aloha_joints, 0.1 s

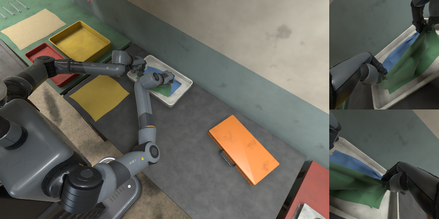R joints 44 12 -46 75 4 -68 57, 694 7 84, 15 0 -99, 99 1 15, 0, tips 14 54 121, 25 63 126, 6 70 122, -14 43 56. L joints 43 51 -55 96 32 -61 59, 662 189 71, 1 0 -100, -100 -1 -1, 0, tips 9 -53 120, 24 -53 126, 6 -71 122, -14 -43 56. Torso joints 658. Base. Camera 194 -430 977, 36 32 -88, 67 -74 0
[0.744, 0.884, -0.960, 1.678, 0.562, -1.070, 1.029, 0.00, 0.009, -0.053, 0.120, 0.024, -0.053, 0.126, 0.006, -0.071, 0.122, -0.014, -0.043, 0.056, 0.776, 0.217, -0.810, 1.315, 0.062, -1.191, 0.994, 0.00, 0.014, 0.054, 0.121, 0.025, 0.063, 0.126, 0.006, 0.070, 0.122, -0.014, 0.043, 0.056, 0.658, 0.000, 0.000, 0.000]

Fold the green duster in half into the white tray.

[0.742, 0.888, -0.957, 1.686, 0.569, -1.074, 1.028, 0.00, 0.021, -0.076, 0.107, 0.022, -0.030, 0.115, 0.006, -0.070, 0.121, -0.013, -0.043, 0.057, 0.776, 0.218, -0.812, 1.316, 0.064, -1.193, 0.990, 0.00, 0.021, 0.077, 0.109, 0.023, 0.042, 0.118, 0.006, 0.065, 0.121, -0.013, 0.043, 0.056, 0.658, 0.000, 0.000, 0.000]
